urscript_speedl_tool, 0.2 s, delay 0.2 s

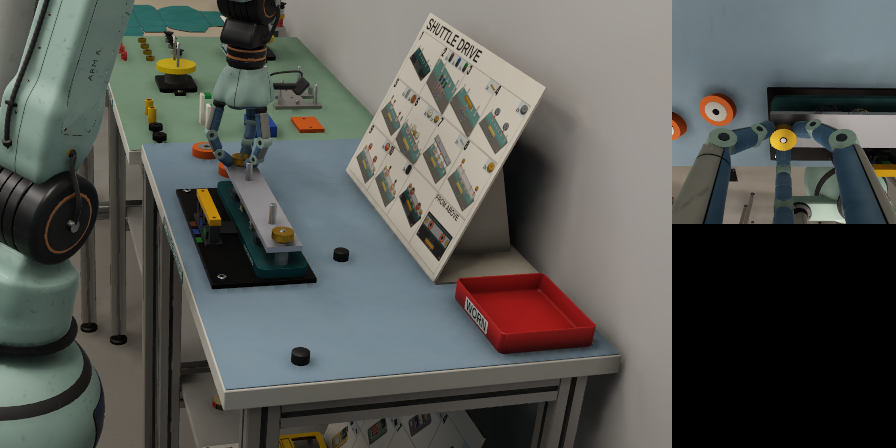R -104 571 1526, -1 100 0, -23 -1 -97, 23, tips 0 -20 147, 17 10 146, -17 9 146. Base. Camera 639, 3 40 91, 100 -8 0

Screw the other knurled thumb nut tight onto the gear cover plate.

speedl(in_tool([0.001, -0.001, 0.001, 0.01, 0.00, -1.77]), a=5)
rq_move(197)
set_thumb([0.000, -0.017, 0.001])
set_index([0.018, 0.011, 0.001])
set_middle([-0.012, 0.005, 0.001])
set_base([0.000, 0.000, 0.00])
